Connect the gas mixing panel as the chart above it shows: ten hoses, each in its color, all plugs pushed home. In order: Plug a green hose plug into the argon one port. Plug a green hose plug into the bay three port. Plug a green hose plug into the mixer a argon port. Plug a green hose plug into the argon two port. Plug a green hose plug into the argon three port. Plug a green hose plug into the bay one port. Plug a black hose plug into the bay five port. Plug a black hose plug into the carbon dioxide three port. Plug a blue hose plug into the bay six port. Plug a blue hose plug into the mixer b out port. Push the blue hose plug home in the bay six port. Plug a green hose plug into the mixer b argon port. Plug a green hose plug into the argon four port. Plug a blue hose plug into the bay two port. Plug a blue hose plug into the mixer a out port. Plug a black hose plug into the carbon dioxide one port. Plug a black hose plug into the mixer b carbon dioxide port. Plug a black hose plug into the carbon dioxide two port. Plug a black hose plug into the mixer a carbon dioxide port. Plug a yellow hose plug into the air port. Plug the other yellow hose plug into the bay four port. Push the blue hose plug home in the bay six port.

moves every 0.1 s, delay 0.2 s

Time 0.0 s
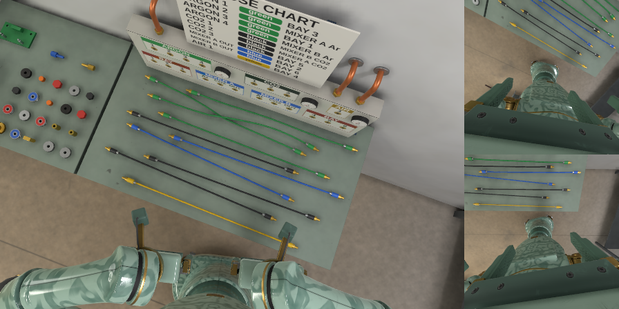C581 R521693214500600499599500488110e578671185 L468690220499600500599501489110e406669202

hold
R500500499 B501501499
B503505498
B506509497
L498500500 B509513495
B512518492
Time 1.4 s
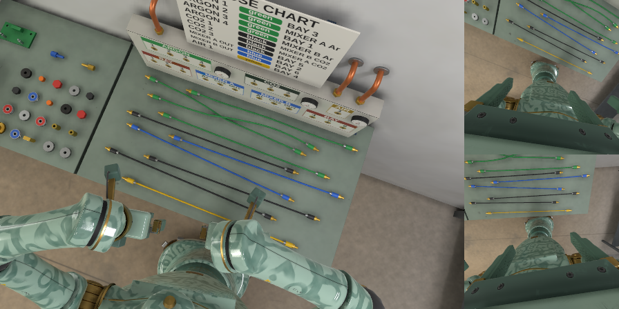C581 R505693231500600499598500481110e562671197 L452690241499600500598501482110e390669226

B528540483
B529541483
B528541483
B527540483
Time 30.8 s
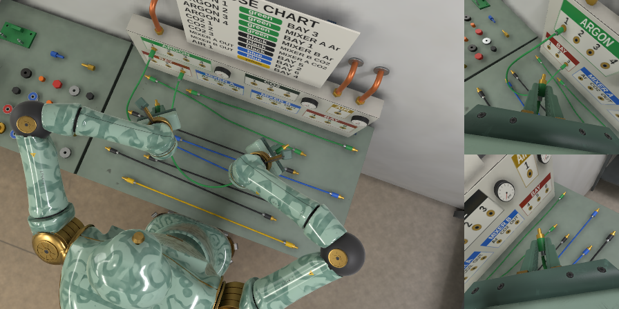C581 R538760289549578539555507417015e562695222 L449760320483576562597500526014e388697294

R444493517502486503500e477498522 L492492499500514500500
R444493517503485502500e475501523 L492492499500514500500
R444493516503485502500e474502522 L491492500500514500500
R444493516502486502500 L491492500499514500500
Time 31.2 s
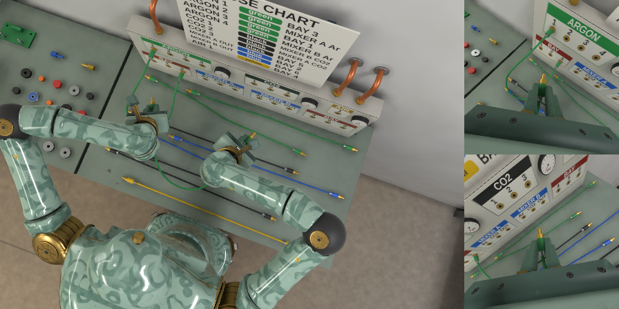C581 R513757296537578551572511431015e552694232 L445756320497576564600500504014e376698293

R444494517502486502500 L492492500499514500500
R446495517502486502500 L493493501500513499500
R451497518503487503500 L494494503500512499500
R463505521503489503500 L497497508500510500500
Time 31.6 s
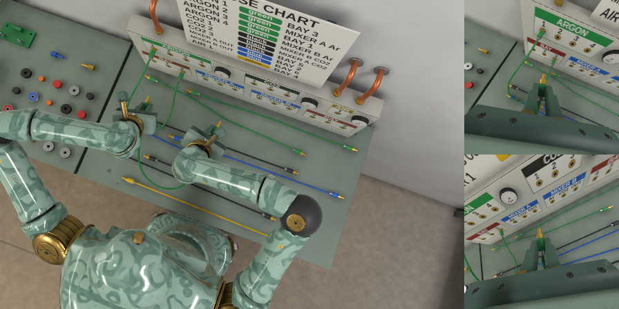C581 R489755304523577560585514449015e540695242 L442753321511577563598500482015e363700290

R476514524502492503500 L501500515500508500500
R492525529502495504500 L507504523500505500500
R505533532502497504500 L510507529
R510538532502499504500 L511509530
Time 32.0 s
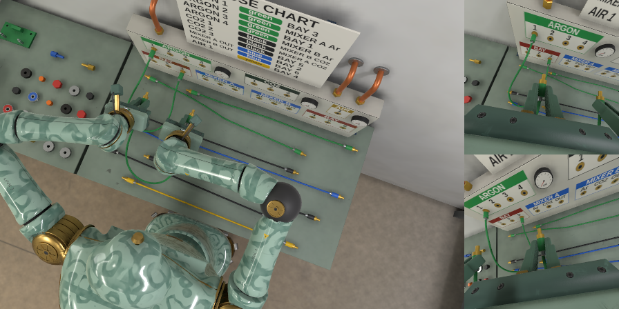C581 R472757313511575565591519463015e531699249 L440752325521577560594500467015e356705288

R510540531 L511510529501500500500
R506540528501500502500e497537511 L509511526
R502540526e493538510 L508512523
R500538525501500501500 L509515521
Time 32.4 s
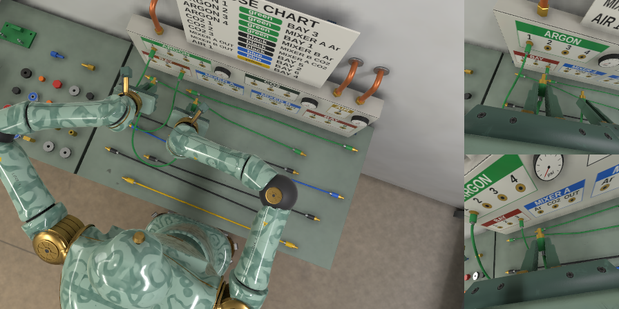C581 R474773327505575566591524466015e531713254 L445756338522577560594500465015e361708292

R499534524 L510517519
R500525522 L509515517
R501515519 L509512515
R502506512 L506506509
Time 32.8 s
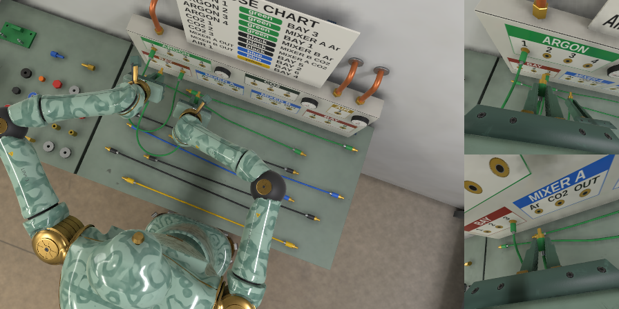C581 R474789338504574567591525467015e526728258 L449762347522577560594500465015e366711295

R503502506 L502501504
hold
hold
hold
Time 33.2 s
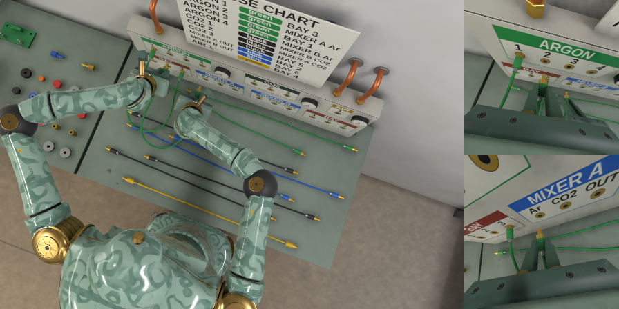C581 R475793344504574567591526467015e523733259 L452766352522577560594500465015e370713297

hold
hold
L501500498
R501499499
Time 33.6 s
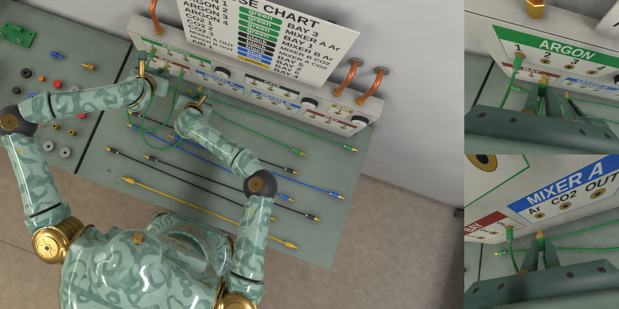C581 R475794344504574567591526467015e523733259 L452766352522577560594500465015e370713297

hold
hold
hold
R504499503500501500500 L500498505501501500500
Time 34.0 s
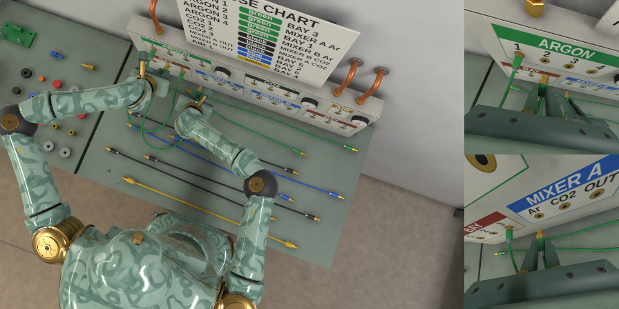C581 R475794344504574567591526467015e523733259 L452766352522577560594500465015e370713297

R508499507 L500497510
R507500508 L501498511
R505500508 L503499510501500499500
R503499508 L503499509
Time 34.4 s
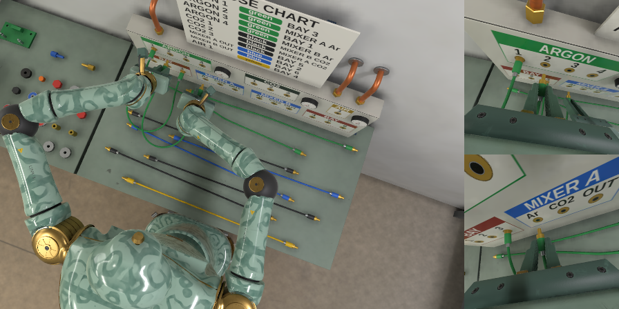C581 R477794346504574567590526466015e523733259 L452766355523576561593500464015e370714298

R503499507 L502498508
R503499506 L502498507
R503499506 L503499506
R502499506 L503499505
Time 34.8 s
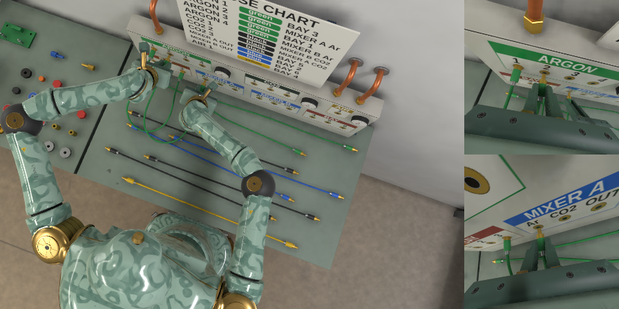C581 R479794350504574567590526466015e521734259 L453765359523576561593500464015e372715298

R504499506 L502499505
L501499504
hold
hold
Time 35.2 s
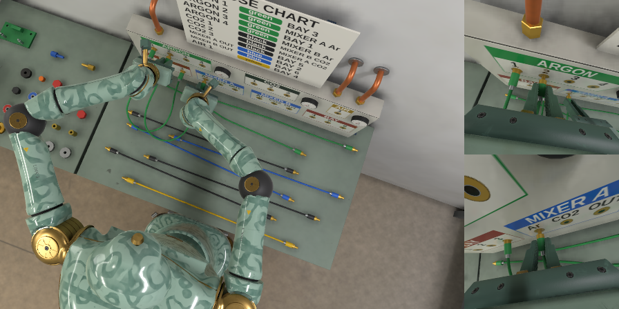C581 R479794351504575566590526466015e520735259 L454766361523576561593500464015e374715299

R504500507 L502499507
R506500511 L504499511
R507500512 L505499513501500500500
R508500515 L505499515
L505499514
